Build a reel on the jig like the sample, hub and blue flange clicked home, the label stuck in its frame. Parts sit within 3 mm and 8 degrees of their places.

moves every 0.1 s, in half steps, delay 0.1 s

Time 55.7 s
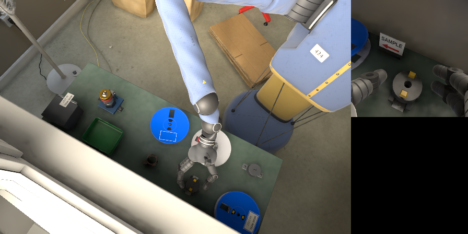C569 R526728266479562424402485515077t500450676i515549678m485549678e495619417

R504520499t500498501i500501500m500501500
R504512501t500491501
R502504500
R502500500
hold
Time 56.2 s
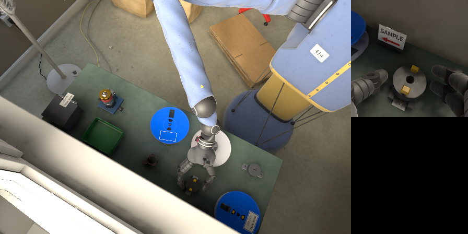C569 R526733266479561424402485515075t500451677i515548678m485548678e494623416

hold
Rt500512500i500503500m500488500
Rm500482500
Rt500510500i500502500
hold
Rt500503500m500492499
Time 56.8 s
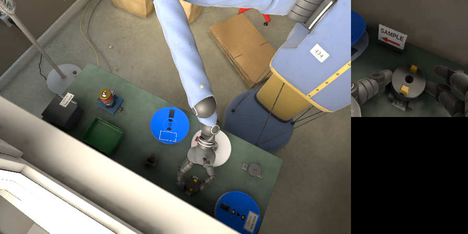C569 R526733266479561424402485515060t500460677i515550678m485535678e494624416

Rt500505500m500489499
Rt500507499m500486498
Rt500509499m500484497
Rt500511498m500482496
Rt500514497m500481494
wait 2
R502490500
R502478500
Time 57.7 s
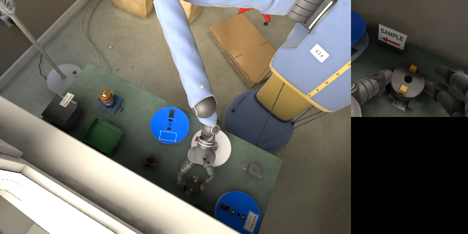C569 R526733266479561424402485515059t500460677i515550678m485532679e494624416

R502462500
R504446499e506466511
R504426499500500498500e508454517
R504412501500502498500e511448521
R507414509500508498500e514444514
